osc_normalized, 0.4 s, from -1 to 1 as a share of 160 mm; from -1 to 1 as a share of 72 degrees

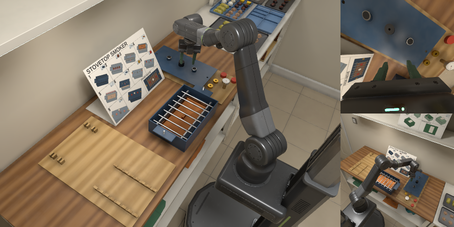R 592 -316 132, 0 0 -100, -83 -55 0, 52. Base. Camera 95 743 1036, 31 -58 -75, -84 -54 7

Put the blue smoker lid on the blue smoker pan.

[0.211, -0.216, -0.051, 0.005, 0.006, -0.219, 0.06, 0.000, 0.000, 0.000]
